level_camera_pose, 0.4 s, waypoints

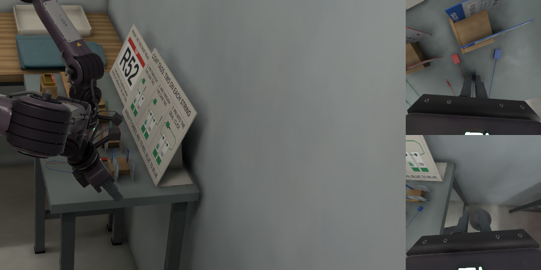R -97 934 1316, 51 82 26, 46 0 -89, 22. L -206 1035 1592, 2 100 1, -12 1 -99, 9. Base. Camera 1050, 6 50 87, 99 -12 0
R476734579551582526546500411022 L448759648502600501488501401009 B500500500

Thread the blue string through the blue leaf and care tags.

L446761648500600500488500401005
